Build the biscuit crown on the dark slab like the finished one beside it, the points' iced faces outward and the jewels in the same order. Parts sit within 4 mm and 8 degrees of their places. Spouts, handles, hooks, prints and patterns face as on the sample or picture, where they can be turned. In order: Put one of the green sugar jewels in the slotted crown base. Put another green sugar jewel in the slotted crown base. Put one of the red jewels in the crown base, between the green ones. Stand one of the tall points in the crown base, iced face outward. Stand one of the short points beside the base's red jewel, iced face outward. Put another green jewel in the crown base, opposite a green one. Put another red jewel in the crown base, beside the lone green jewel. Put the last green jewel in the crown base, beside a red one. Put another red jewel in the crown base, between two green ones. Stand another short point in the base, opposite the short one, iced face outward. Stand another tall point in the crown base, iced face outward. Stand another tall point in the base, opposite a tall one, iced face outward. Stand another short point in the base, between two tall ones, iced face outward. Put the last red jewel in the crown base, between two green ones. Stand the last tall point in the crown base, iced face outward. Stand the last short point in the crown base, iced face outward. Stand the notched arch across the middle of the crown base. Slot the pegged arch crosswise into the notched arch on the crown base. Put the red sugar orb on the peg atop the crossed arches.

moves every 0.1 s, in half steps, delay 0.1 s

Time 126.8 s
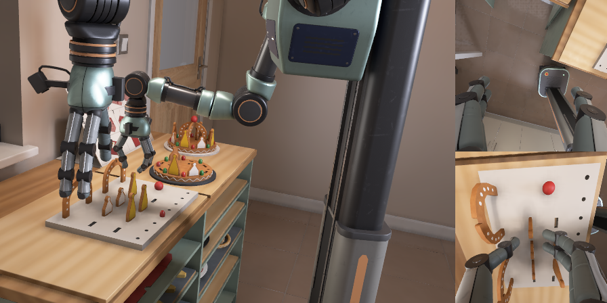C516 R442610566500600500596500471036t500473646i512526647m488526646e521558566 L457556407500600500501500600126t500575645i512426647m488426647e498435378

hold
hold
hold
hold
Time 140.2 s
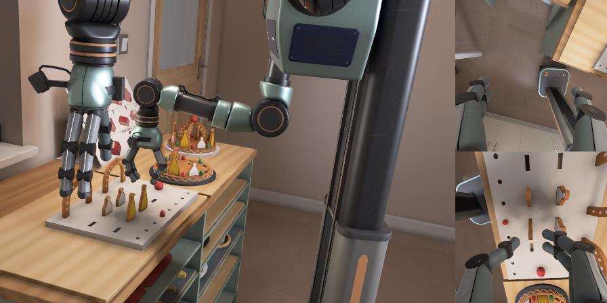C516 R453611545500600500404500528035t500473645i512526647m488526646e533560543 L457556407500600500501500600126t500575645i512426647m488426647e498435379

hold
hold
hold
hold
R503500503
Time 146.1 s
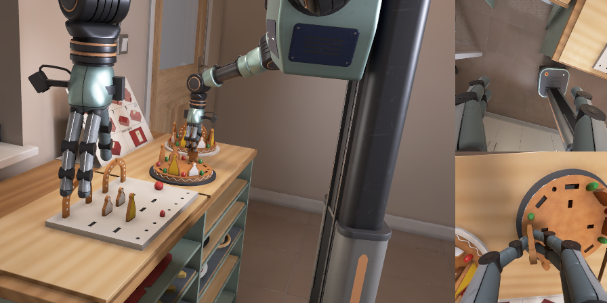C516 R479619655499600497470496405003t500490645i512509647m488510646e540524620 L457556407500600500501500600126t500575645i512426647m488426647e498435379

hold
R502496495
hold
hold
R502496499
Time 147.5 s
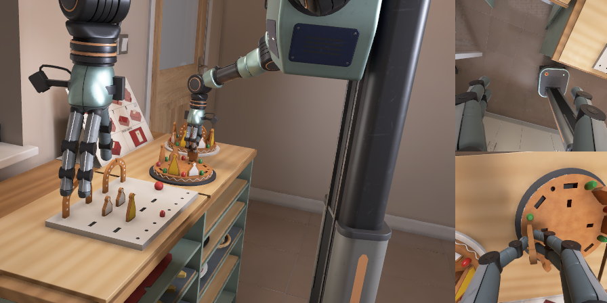C516 R479620655498600494468493405003t500490645i512509647m488510646e539524619 L457556407500600500501500600126t500575645i512426647m488426647e498435379

R502506499
R502506499
R502508499
R502508499
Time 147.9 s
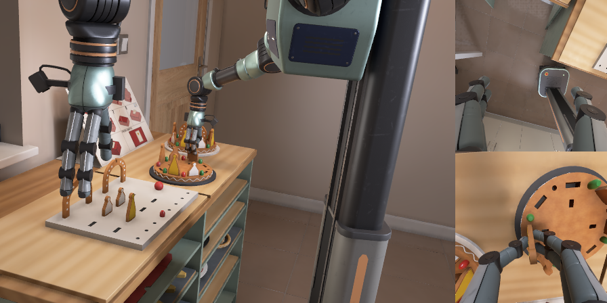C516 R479622655498600494468493405003t500490645i512509647m488510646e538526618 L457556407500600500501500600126t500575645i512426647m488426647e498435379

R501508497
Rt500510496i500490496m500491497
hold
hold
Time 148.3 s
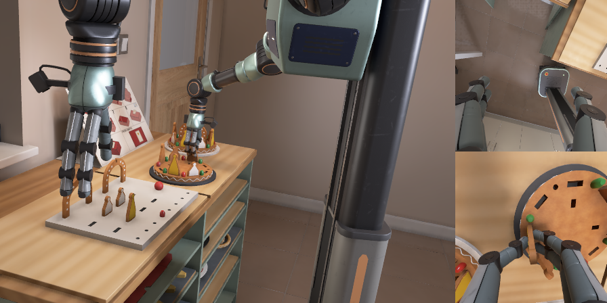C516 R479624655498600494468493405003t500490645i512509647m488510646e537528617 L457556407500600500501500600126t500575645i512426647m488426647e498435379

Rt500505498i500495498m500496498
R502498499t500501500i500501500m500501500
Rt500499500i500502500m500502500
R502500499t500498500i500503500m500503500
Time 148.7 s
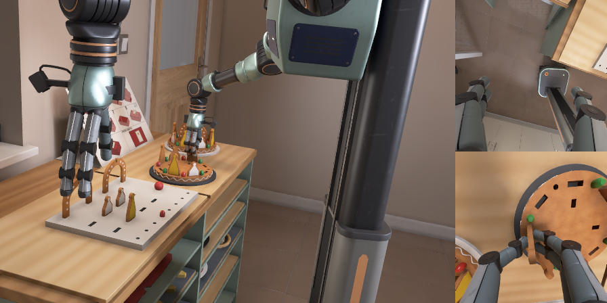C516 R479624655498600494468493405005t500489645i512510647m488511647e537528617 L457556407500600500501500600126t500575645i512426647m488426647e498435379

Rt500496500i500503500m500504500
R502496499t500491500i500508500m500508500
R502488499t500486500i500514500m500512500
R504474499500502500500m500511500
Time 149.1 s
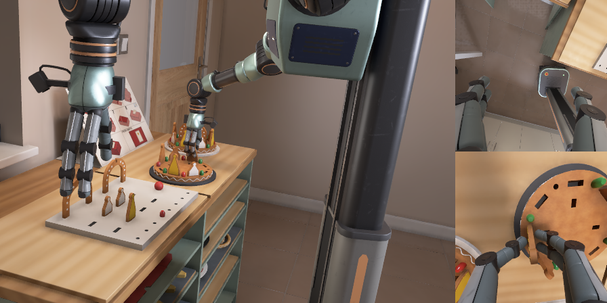C516 R479624655498600494468493405016t500483646i512516647m488517647e536528617 L457556407500600500501500600126t500575645i512426647m488426647e498435379

R501452497
R500432494500504500500
R494418479500512500500
R487412460499520498500
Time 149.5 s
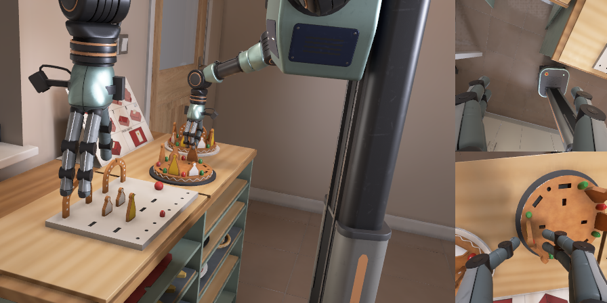C516 R478613655498600494466494406035t500473645i512526647m488526647e540520622 L457556407500600500501500600126t500575645i512426647m488426647e498435379

R477424438499528498500
R471440421499536498500
R467462406499540498500
R464480398499542496500
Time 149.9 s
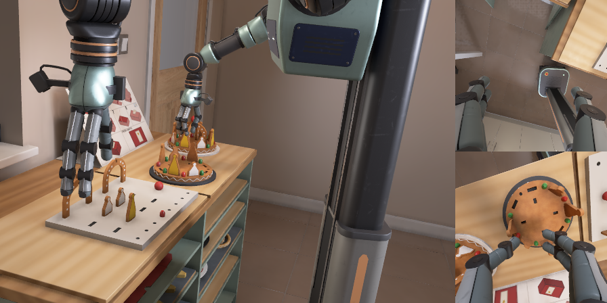C516 R473599642498600495447495416036t500473645i512526647m488526647e540499630 L457556407500600500501500600126t500575645i512426647m488426647e498435379

R463494396499542498500
R461500395501542497500
R461504395501540497500
R457504390501542497500
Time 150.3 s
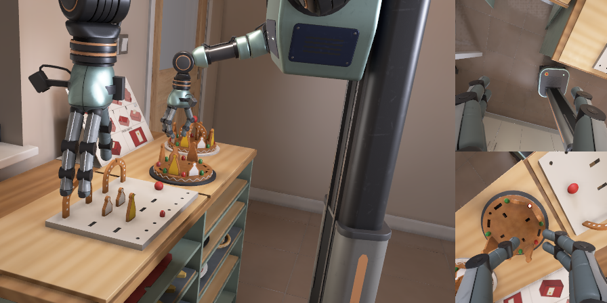C516 R465599620499600496425497435036t500473645i512526647m488526647e542512626 L457556407500600500501500600126t500575645i512426647m488426647e498435379

R457502392502542499500
R457502392502542499500
R460504393502540499500
R459504391501540497500
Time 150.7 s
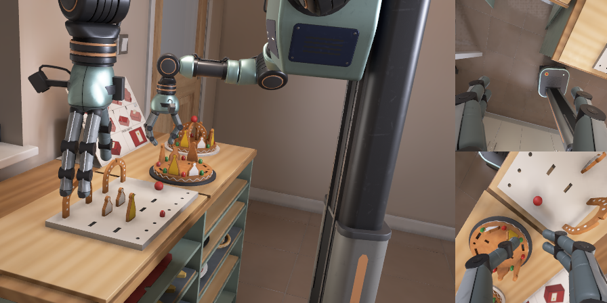C516 R456599599499600497409498459036t500473645i512526647m488526647e537537609 L457556407500600500501500600126t500575645i512426647m488426647e498435379

R459504391501540497500
R461504395502540499500
R460508393500542500500
R461512397500542500500
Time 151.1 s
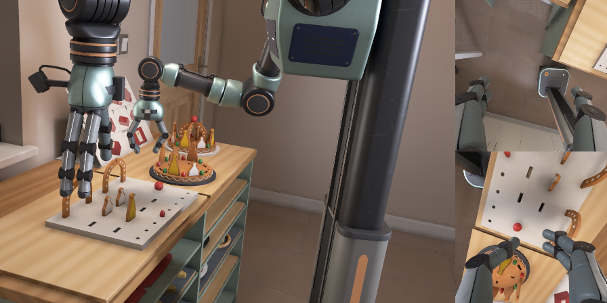C516 R447601577500600498401499487036t500473645i512526647m488526647e527554584 L457556407500600500501500600126t500575645i512426647m488426647e498435379

R462526403502540499500
R467540412502540499500
R473552427502536499500
R479556444503530501500
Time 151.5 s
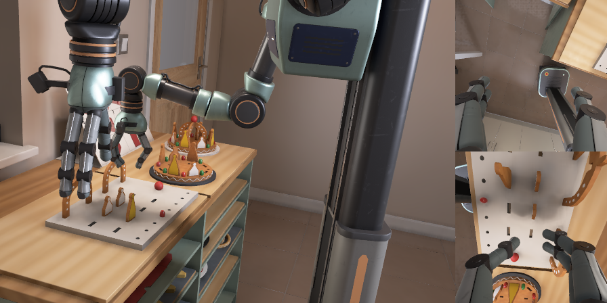C516 R440607557500600499401501516036t500473645i512526647m488526647e519558559 L457556407500600500501500600126t500575645i512426647m488426647e498435379

R486548463501520502500
R495534481500512500500
R500516496
hold
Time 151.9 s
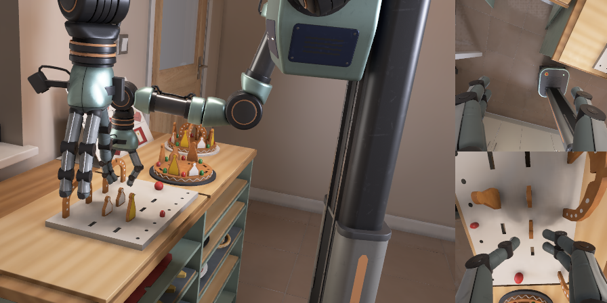C516 R437616550501600500404501529036t500473645i512526647m488526647e516558550 L457556407500600500501500600126t500575645i512426647m488426647e498435378

R503500501
hold
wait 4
R501500504
hold
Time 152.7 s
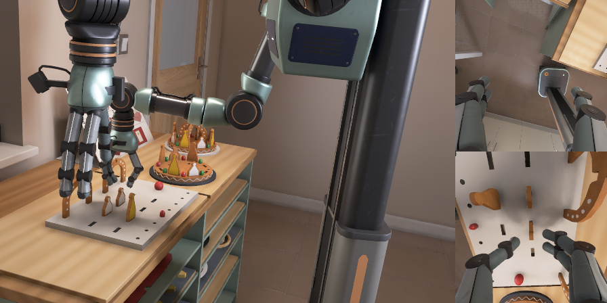C516 R437617550501600500404501529036t500473645i512526647m488526647e516558550 L457556407500600500501500600126t500575645i512426647m488426647e498435378

R501498504
hold
hold
R503510501t500504500i500495500m500496500
R503522501t500505500m500495500
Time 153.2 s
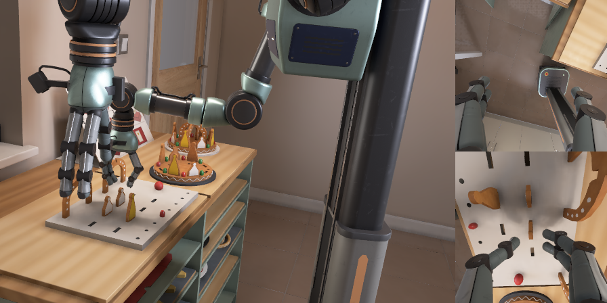C516 R437617550500600500404500529036t500473645i512526647m488526647e516558550 L457556407500600500501500600126t500575645i512426647m488426647e498435378

R503536501t500505500i500495500m500495500
R503544501t500505500i500494500m500495500
R503540501t500505500i500495500m500495500
R503528501t500505500i500494500m500495500
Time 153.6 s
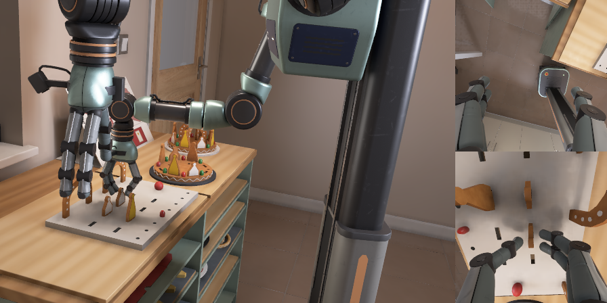C516 R437625550501600500404501529024t500479645i512520647m488520647e516558550 L457556407500600500501500600126t500575645i512426647m488426647e498435378

R500514500t500505500i500494500m500495500
Rt500505500i500494500m500495500
Rt500505500i500494500m500495500
Rt500505500i500494500m500495500
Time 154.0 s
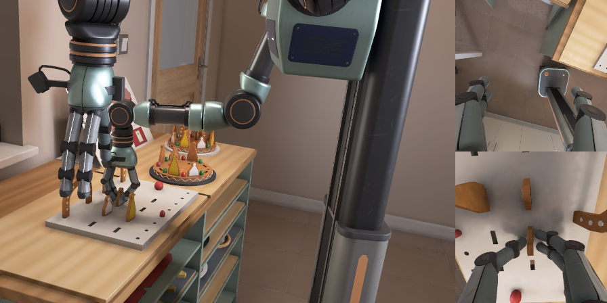C516 R436628550500600500404500529012t500485645i512513647m488515647e515558550 L457556407500600500501500600126t500575645i512426647m488426647e498435378

Rt500505500i500494500m500495500
Rt500505500i500494500m500495500
Rt500501499i500498499m500499499
R503498501t500505497i500495497m500496498
